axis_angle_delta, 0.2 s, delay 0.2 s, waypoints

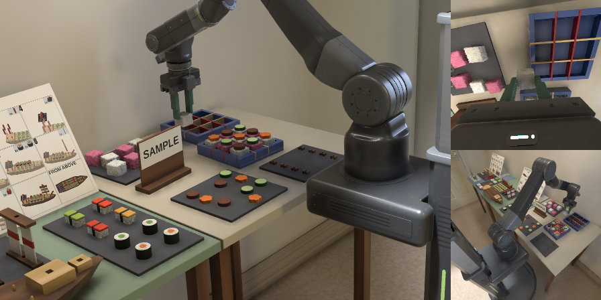R 704 -22 99, 0 1 -100, -5 -100 -1, 37. Base. Camera -763 1358 800, 64 -67 -38, -74 -67 -6

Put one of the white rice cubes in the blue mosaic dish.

position: -0.5 -4.1 -1.0; rotation: -0.45 0.18 -0.88 0.6; gripper: 3.5
base: 0.0 0.0 0.0
